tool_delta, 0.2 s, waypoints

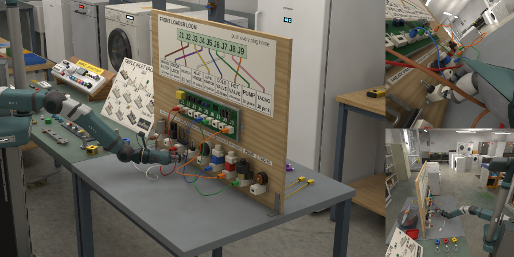R -50 917 2280, 85 12 51, 51 2 -86, 4, tips 13 34 124, 16 59 125, 7 45 62. Base. Camera 995, 0 33 94, 100 1 0

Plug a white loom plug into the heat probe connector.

R500498508501500499496t506530487i506469484m500500501 B500500500
